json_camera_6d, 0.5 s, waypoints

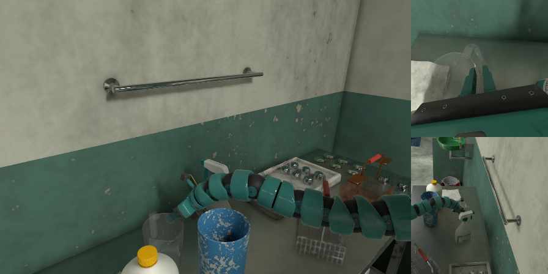R -115 276 911, -67 55 49, 44 -24 86, 15. Camera 728, 1 -94 -35
{"arm": {"position": [-0.115, 0.276, 0.911], "rotation": [-0.597, -0.797, 0.086, 0.442, -0.238, 0.865], "gripper": 0.015}}

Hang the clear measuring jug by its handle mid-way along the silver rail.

{"arm": {"position": [-0.119, 0.284, 0.916], "rotation": [-0.596, -0.798, 0.086, 0.442, -0.237, 0.865], "gripper": 0.009}}
